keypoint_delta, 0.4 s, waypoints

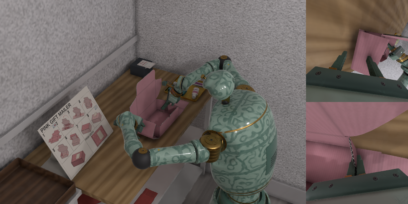R 71 1452 2030, -53 84 6, 13 1 99, 2. L -60 1399 1735, 32 77 55, 39 -64 66, 59. Base. Camera 2276, 0 57 82, 100 -1 0

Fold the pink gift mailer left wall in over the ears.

R500511499499498508498497499 L519509535509476514511493517 B500500500
